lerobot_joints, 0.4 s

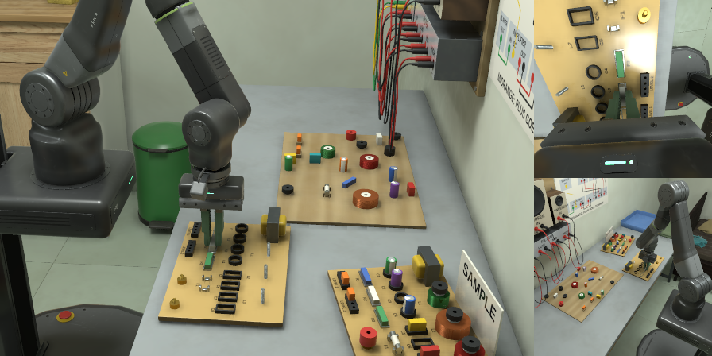R joints 24 40 107 0 33 66, 396 -220 33, 0 0 -100, -100 1 0, 9. Torso joints 405. Base. Camera 565 -1333 735, -6 89 -46, 100 7 1
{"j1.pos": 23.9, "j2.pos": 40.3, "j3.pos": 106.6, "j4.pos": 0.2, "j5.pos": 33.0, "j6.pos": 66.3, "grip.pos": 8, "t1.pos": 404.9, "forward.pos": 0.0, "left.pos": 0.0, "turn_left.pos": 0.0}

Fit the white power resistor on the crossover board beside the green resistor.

{"j1.pos": 23.9, "j2.pos": 41.0, "j3.pos": 106.7, "j4.pos": 0.2, "j5.pos": 32.2, "j6.pos": 66.3, "grip.pos": 22, "t1.pos": 404.8, "forward.pos": -0.1, "left.pos": 0.0, "turn_left.pos": 0.0}
